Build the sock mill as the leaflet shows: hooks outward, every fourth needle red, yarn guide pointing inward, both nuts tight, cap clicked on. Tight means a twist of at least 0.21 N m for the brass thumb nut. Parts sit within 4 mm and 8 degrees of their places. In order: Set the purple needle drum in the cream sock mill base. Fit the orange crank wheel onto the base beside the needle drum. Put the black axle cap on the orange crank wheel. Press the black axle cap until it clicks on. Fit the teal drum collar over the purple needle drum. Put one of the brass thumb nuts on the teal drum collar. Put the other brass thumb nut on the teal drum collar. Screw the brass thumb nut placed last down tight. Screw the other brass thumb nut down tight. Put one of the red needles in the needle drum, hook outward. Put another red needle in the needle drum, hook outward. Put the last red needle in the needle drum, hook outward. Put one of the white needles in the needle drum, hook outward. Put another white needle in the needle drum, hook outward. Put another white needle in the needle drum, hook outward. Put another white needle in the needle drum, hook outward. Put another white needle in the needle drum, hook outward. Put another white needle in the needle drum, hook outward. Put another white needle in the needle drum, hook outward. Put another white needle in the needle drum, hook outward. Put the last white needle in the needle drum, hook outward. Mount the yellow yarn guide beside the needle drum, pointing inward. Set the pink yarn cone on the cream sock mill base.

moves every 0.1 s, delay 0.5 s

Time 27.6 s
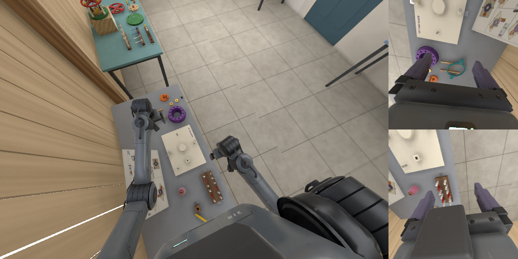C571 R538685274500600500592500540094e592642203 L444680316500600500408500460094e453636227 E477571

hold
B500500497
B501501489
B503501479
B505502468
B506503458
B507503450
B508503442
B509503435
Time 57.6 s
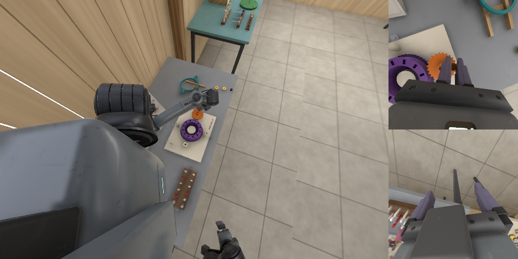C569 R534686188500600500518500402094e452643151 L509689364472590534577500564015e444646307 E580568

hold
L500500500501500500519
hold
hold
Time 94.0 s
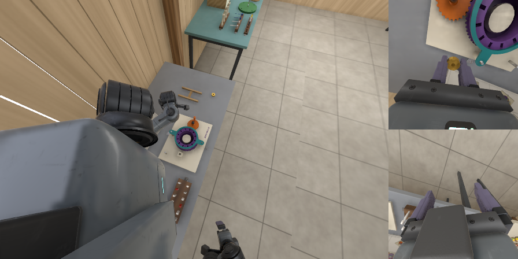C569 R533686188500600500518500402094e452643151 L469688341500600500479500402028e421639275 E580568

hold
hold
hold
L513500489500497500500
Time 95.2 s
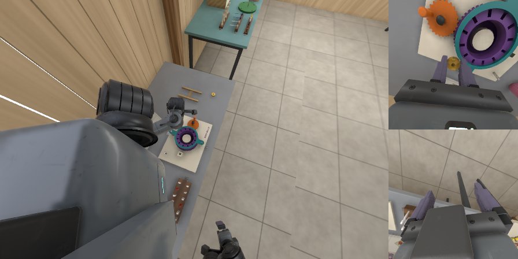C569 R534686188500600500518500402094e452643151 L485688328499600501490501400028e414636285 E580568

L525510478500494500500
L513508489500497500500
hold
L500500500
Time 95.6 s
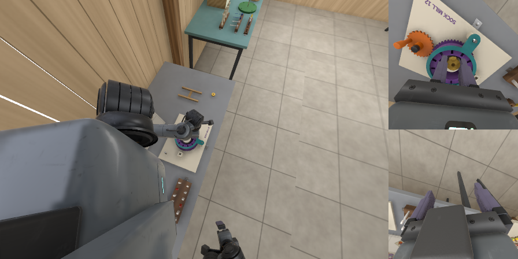C569 R534686188500600500518500402094e452643151 L507687309499600501505501400028e422639305 E580568

hold
hold
L501503500499500500500
L501506499
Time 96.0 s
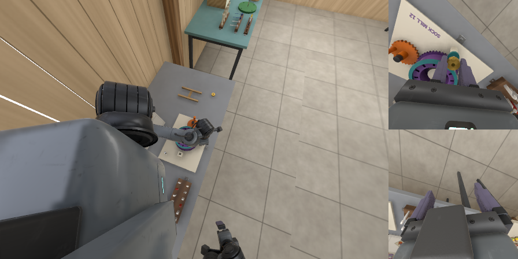C569 R534686188500600500518500402094e452643151 L513691303499600500511500401028e429641307 E580568

L500507498
L500507500500500499500
L500505501
L499503500
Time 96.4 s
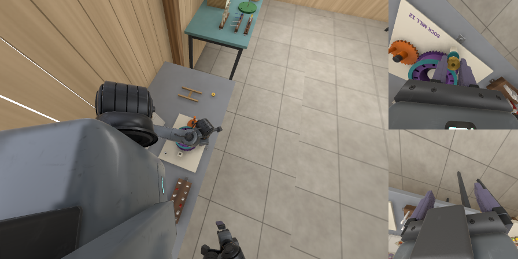C569 R534686188500600500518500402094e452643151 L513691303500600500511500401028e429642306 E580568

hold
L499503500
hold
hold
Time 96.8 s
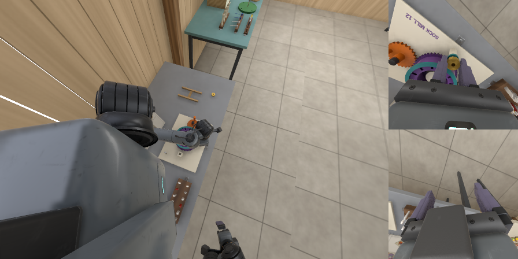C569 R534686188500600500518500402094e452643151 L514694303500600499511499401028e428642302 E580568

L499503500500500500514
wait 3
L500500500
hold
L501492503
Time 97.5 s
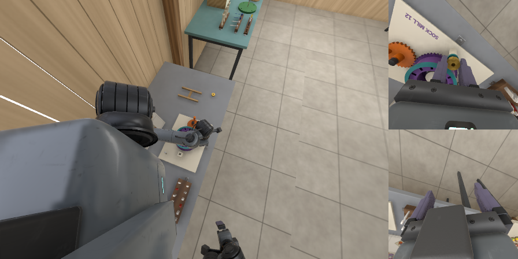C569 R534686188500600500518500402094e452643151 L514694303501600499511499401028e428642302 E580568

L502478506500501500500
L506477521500502500500
L511490542500504500500
L515502554500505500500
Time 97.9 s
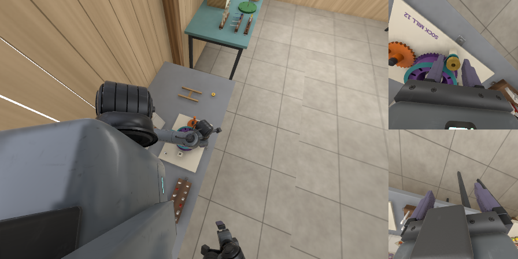C569 R534686188500600500518500402094e452643151 L513694303500600499511499401042e428643301 E580568

L516508559500506500500
L516510562501506501500
L516510563501506501500
L516510563501506500500
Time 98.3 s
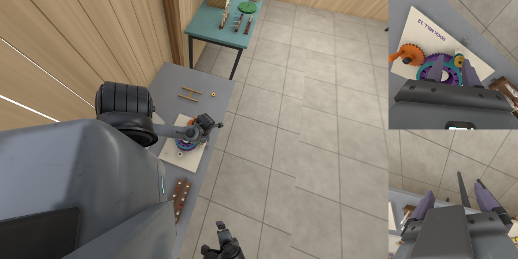C569 R534686188500600500518500402094e452643151 L516687313501600499508499400042e432643305 E580568

L516511562501506499500
L517511562501506500500
L517510562501506500500
L517510563501506500500
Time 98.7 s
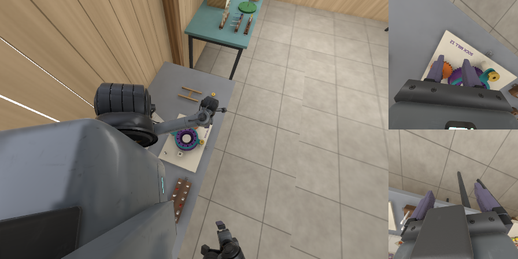C569 R534686188500600500518500402094e452643151 L523691340500600499499499400042e448648302 E580568

L516510564501506500500
L516510563501506500500
L516510563502506500500
L514512554502505500500
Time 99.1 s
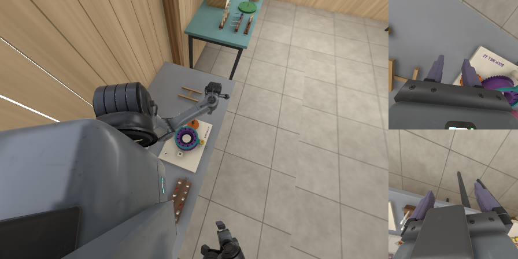C569 R534686188500600500518500402094e452643151 L530696367500600499490499401042e469648307 E580568

L510515539501504500500
L506514522
L503507509
L501502502501500499500
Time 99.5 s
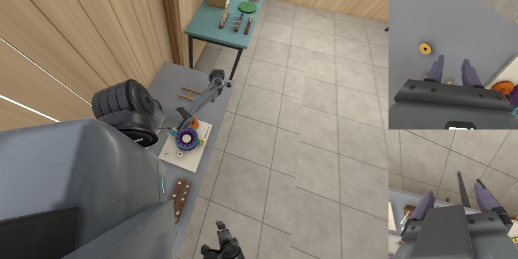C569 R534686188500600500518500402094e452643151 L537701395500600499481499402042e490638321 E580568

hold
hold
L498506501501501500500
L497512502
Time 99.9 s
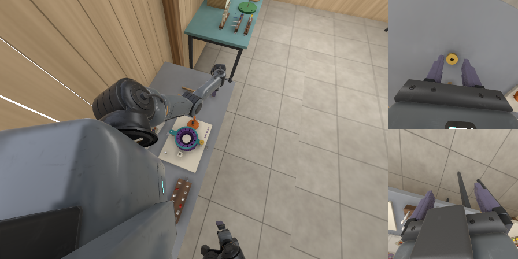C569 R534686188500600500518500402094e452643151 L540706406499600499477499403042e497629331 E580568

L497515501501501500500
L499513501
L500508500
hold
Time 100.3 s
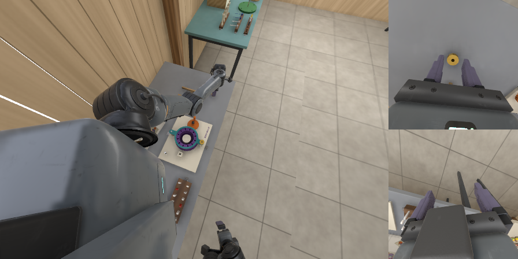C569 R534686188500600500518500402094e452643151 L539707406500600500477500403042e497629331 E580568

L500500500
L500500500500500500460
L500500500500500500460
L500500500500500500460
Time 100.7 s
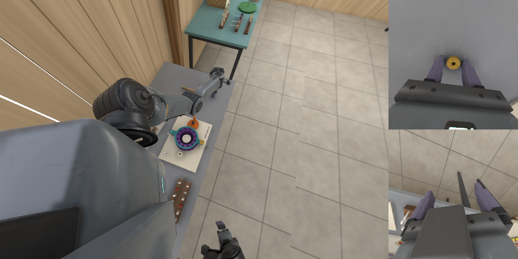C569 R534686188500600500518500402094e452643151 L539712406500600501476501403042e498628332 E580568

L500500500500500500463
hold
hold
hold
hold
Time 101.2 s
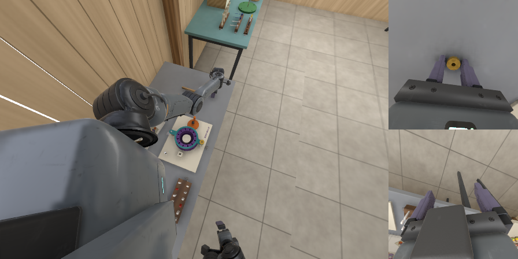C569 R534686188500600500518500402094e452643151 L539712406500600501476501403029e498628332 E580568

hold
hold
L500495500
L500491500
hold
L500498500
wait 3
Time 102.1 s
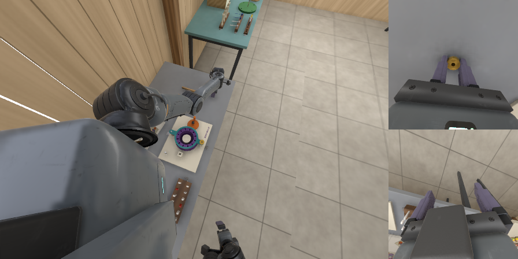C569 R534686188500600500518500402094e452643151 L539711406500600501476501403028e497629331 E580568

hold
R500498500 L500498500
R500492500e500492500 L500492500e499493500
R500485500e500484500 L500485500e499483501
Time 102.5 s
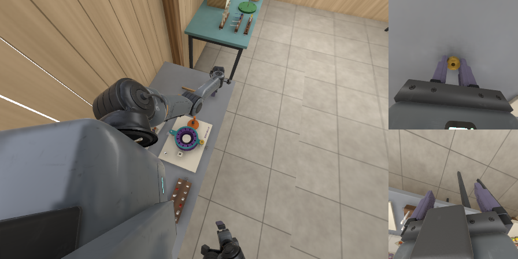C569 R534686188500600500518500402094e452643151 L539710406500600501476501403028e497629331 E580568

R500479500e500479500 L500478501e500479501
R500475500e501480500 L500474500e499481499
R500475500e501480500 L500475500e499481499
R500479500e500480500 L500480500e500480501
R500481500e500480500 L500481500e500480501
R500482500e500480500 L500481500e500480500
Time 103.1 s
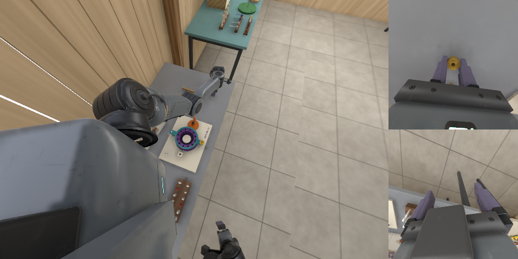C569 R534686188500600500518500402094e452642151 L539710406500600501476501403028e497628331 E580568

R500481500e500480500 L500480500e500480500
R500481500e500480500 L500481500e500480501
R500486500e499480500 L500486500e501478502
R500494500e499488500 L500494500e501486502
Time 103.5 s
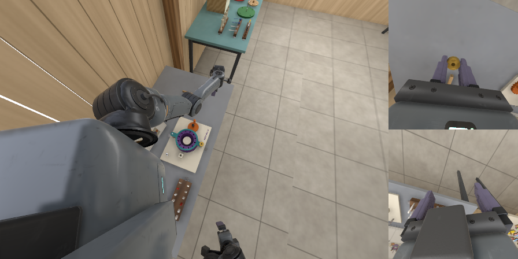C569 R534684188500600500518500402094e452642151 L539708406500600501476501403028e497629331 E580568

hold
hold
hold
hold
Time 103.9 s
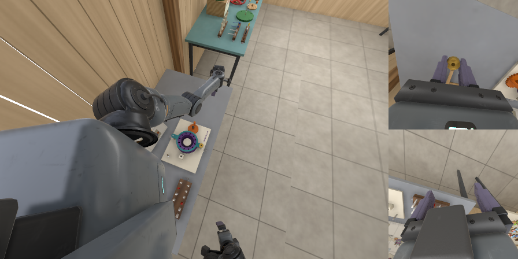C569 R534685188500600500518500402094e452642151 L539709406500600501476501403028e497628331 E580568

hold
B496496502
B488490505
B479482509
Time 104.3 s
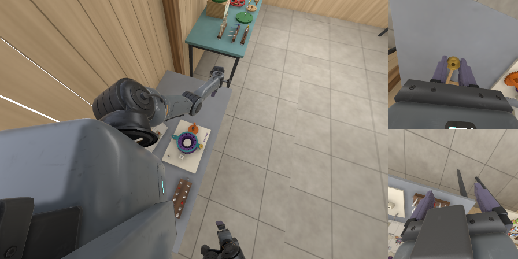C569 R534686188500600500518500402094e452643151 L539710406500600501476501403028e497629331 E580568

B471475513
B463469516
B458464519
B454460521
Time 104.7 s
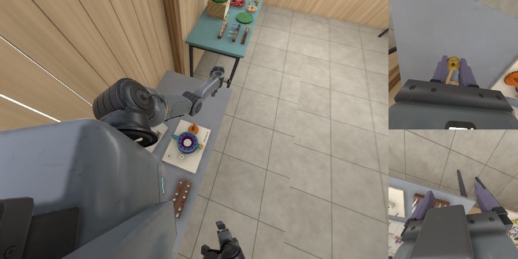C569 R534686188500600500518500402094e452643151 L539710407500600501476501403028e497629331 E580568

B452459521
L500500499 B452459521
B454460521
B457462519
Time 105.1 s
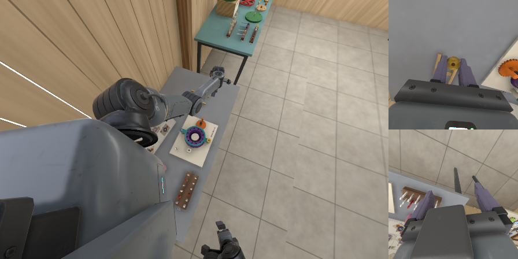C569 R534686188500600500518500402094e452643151 L539710407500600501476501403028e497629331 E580568

B462467517
B468473514
B475479511
B484486507
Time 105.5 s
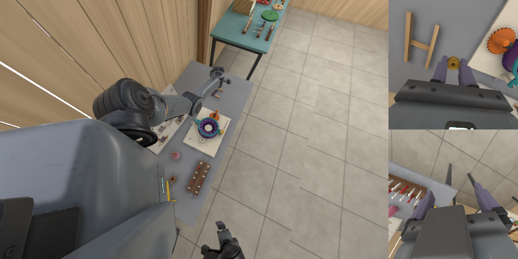C569 R534686188500600500518500402094e452643151 L539710406500600501476501403028e497629331 E580568

B493494503
hold
hold
hold
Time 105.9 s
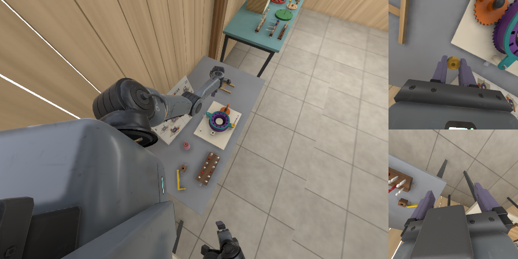C569 R534686188500600500518500402094e452643152 L538710406500600501476501403028e497629331 E580568

hold
hold
hold
L497500487500490500500
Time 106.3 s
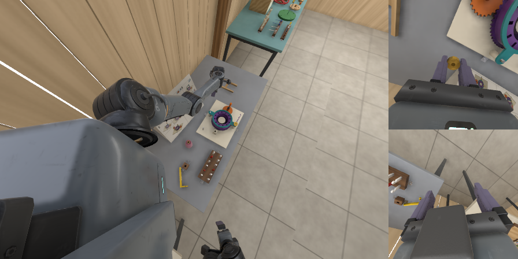C569 R534686188500600500518500402094e452643151 L539710407500600501476501403028e497629331 E580568

L494501472500480500500
L492504457500471500500
L491504451500464500500
L490503448499462500500
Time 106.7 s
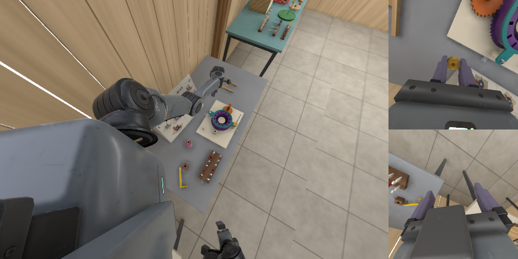C569 R534686188500600500518500402094e452643151 L539710406500600501476501403028e497629331 E580568

L490504449499463501500
L493509462499472501500
L496513476499482501500
L498508489500491501500
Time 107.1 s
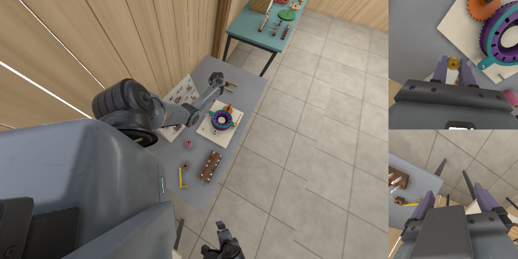C569 R534686188500600500518500402094e452643151 L535711390501600502518501402028e493640315 E580568

hold
L500500500500500500500
L500500501
hold
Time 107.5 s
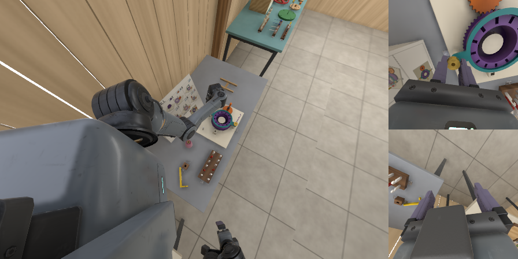C569 R534686188500600500518500402094e452643151 L532714373500600500557501418028e490644304 E580568

L500501500
L501503500
L502505499499500499500
L502506499
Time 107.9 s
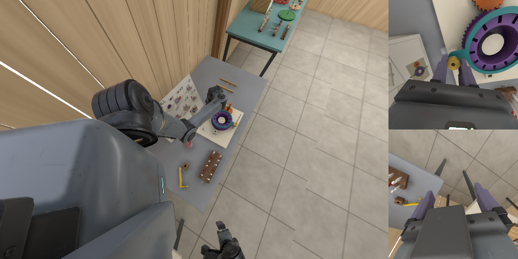C569 R534686188500600500518500402094e452643151 L532715372499600501559501419028e490644303 E580568

L501506500
L500506500
L500504500
hold
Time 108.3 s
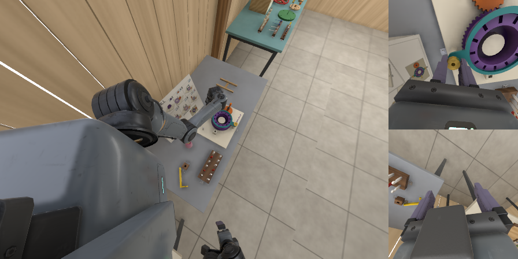C569 R534686188500600500518500402094e452643151 L532716372500600500559500419028e491644302 E580568

hold
L500503500500525500500
L500503500500550500500e477508500
L500503500500559500500
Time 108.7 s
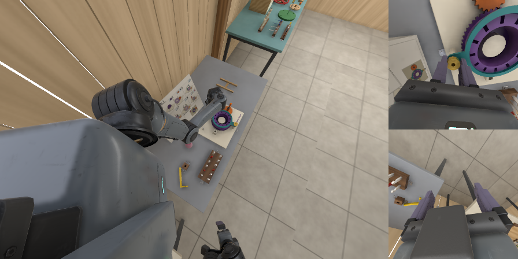C569 R534686188500600500518500402094e452643151 L532718372500600500559500419028e492644302 E580568

L500503500500559500500
L500503500501559500500
L500503500501559500500
L500503500500560500500
L500503500500560500500
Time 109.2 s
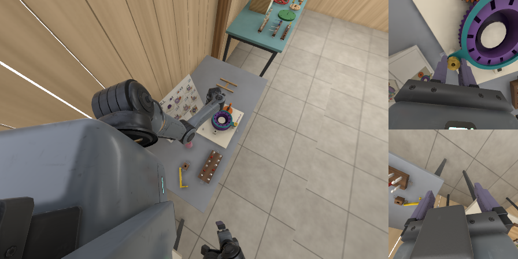C569 R534686188500600500518500402094e452643151 L533718372500600499515499401028e485646302 E580568

L500502500501559500500
L500502500501559500500
L500502500500559500500
L500502500500559500500
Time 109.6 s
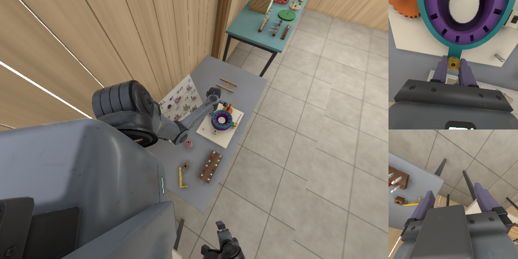C569 R534686188500600500518500402094e452643151 L532718372500600499432500426028e479648302 E580568

L500502500500560500500
L500502500500560500500
L500502500500559500500
L500502501500559500500e495496520
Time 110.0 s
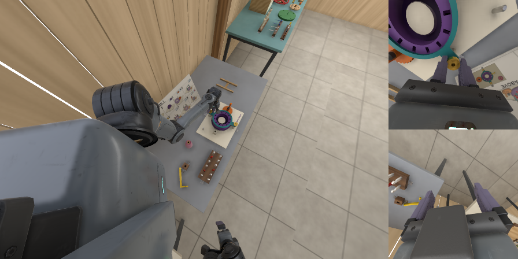C569 R534686188500600500518500402094e452643151 L532718372500600500400500507028e475648304 E580568

L500502501500559500500
L500502501500559500500
L500502501500559500500
L500502501500559500500
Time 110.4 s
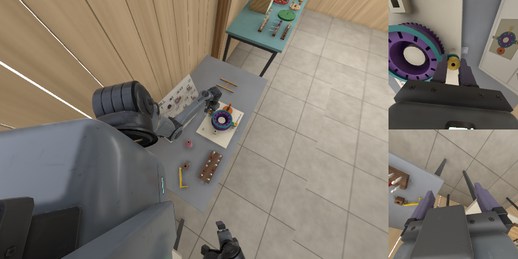C569 R534686188500600500518500402094e452643151 L532718372500600500443500582028e473647308 E580568

L500502501500560500500
L500502501500560500500
L500502501501559499500
L500502501501559499500
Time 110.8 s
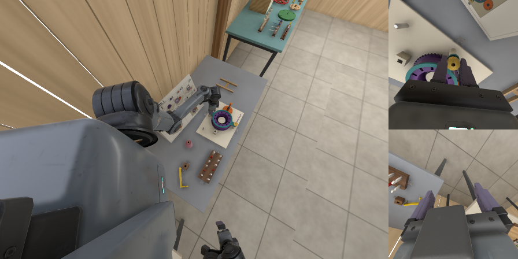C569 R534686188500600500518500402094e452643152 L533718372500600500529500596028e471644318 E580568

L500502500500559500500e495485523
L500502500500559500500
L500501500500559500500
L500502500500555500512e498487516
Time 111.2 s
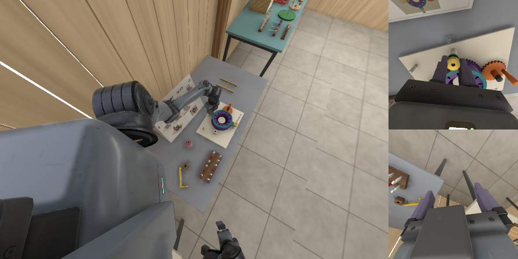C569 R534686188500600500518500402094e452643152 L533718372500600500593500537028e468638331 E580568

L500502500500534500500
L500502500500512500500
hold
hold
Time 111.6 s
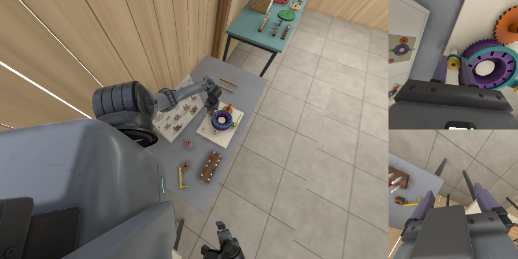C569 R534686188500600500518500402094e452643151 L533718372500600500587500450028e467631341 E580568

L499501500
L499500500500496500500
L500500501501475500500
L500500500500453500500
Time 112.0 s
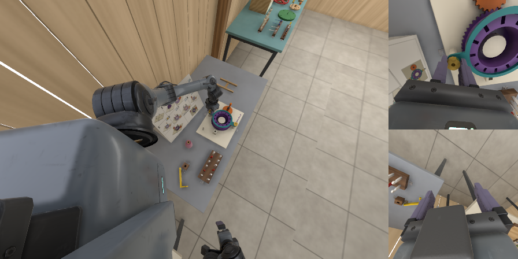C569 R534686188500600500518500402094e452643151 L533718372500600500559500419029e466629344 E580568

L500500499500444500500e501515480
L500500500500442500500
L500501500500442500500
L500500501500442500500e505516475
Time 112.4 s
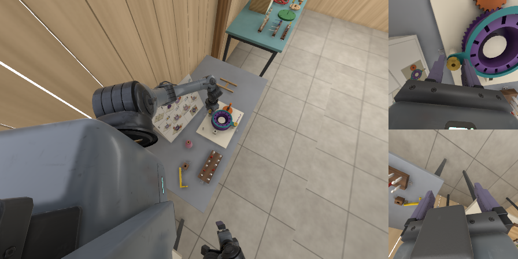C569 R534686188500600500518500402094e452643151 L532719372500600500565500424040e466630342 E580568

L500500500500442500500
L500500499500442501500
L500500500501442501500
L501500500501442500500
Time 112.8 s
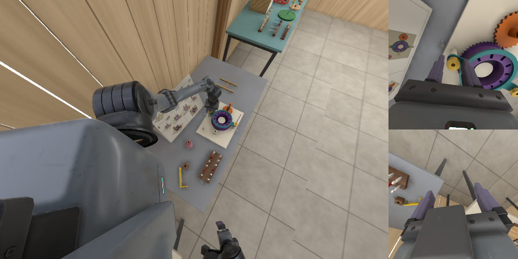C569 R534686188500600500518500402094e452643151 L533719372501600500600499500040e467637334 E580568

L499500500500442500500
L500500500500443500500
L501500500501443500500
L500500500501442500500
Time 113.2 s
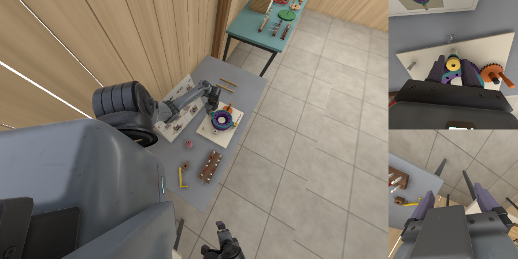C569 R534686188500600500518500402094e452643151 L532719372500600500562500578040e470643322 E580568

L499500500500442500500
L500500500500442500500
L501500500500443501500
L501500501500443501500
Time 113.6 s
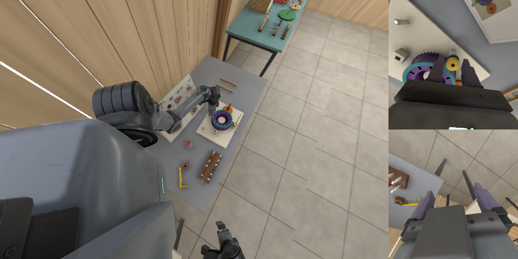C569 R534686188500600500518500402094e452643151 L533719372500600500478500597040e472646311 E580568

L501500501501442500500
L500499500501442500500
L500500500500442500500
L500500500500442500500
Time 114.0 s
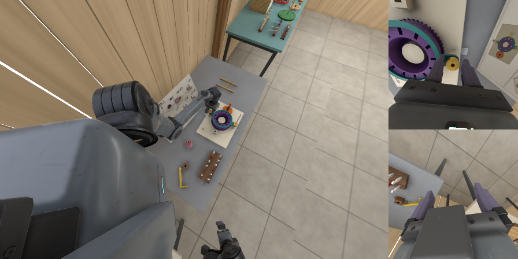C569 R534686188500600500518500402094e452643151 L532719372500600500410500543040e474648305 E580568

L500500500500442500500
L500500500500443501500
L500500500500442501500
L500499501501442500500
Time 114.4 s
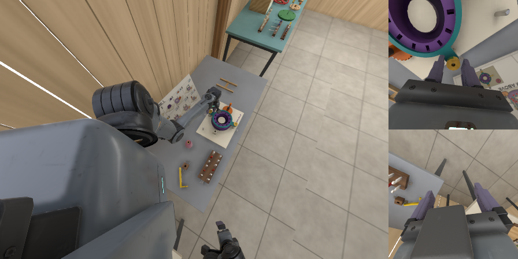C569 R534686188500600500518500402094e452643151 L532719372500600500410500457040e477648302 E580568

L500500500500442500500
L500500500500447501460
L500499500500467501500
L499500500
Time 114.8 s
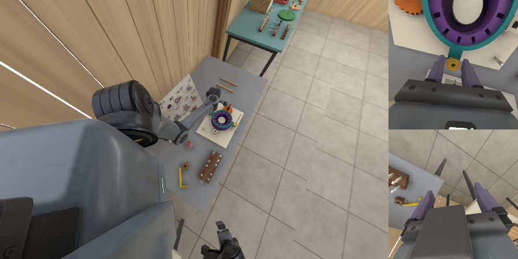C569 R534686188500600500518500402094e452643151 L533719372500600499478499403040e483647302 E580568

hold
hold
L500500501500500500500
hold
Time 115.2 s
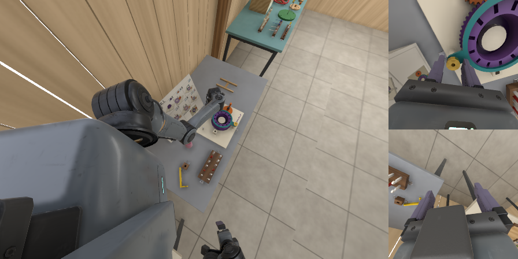C569 R534686188500600500518500402094e452643151 L533718372501600500556500417040e492644301 E580568

hold
L500500501500525500500e486505500
L500500501500550500500
L500500501500558500500
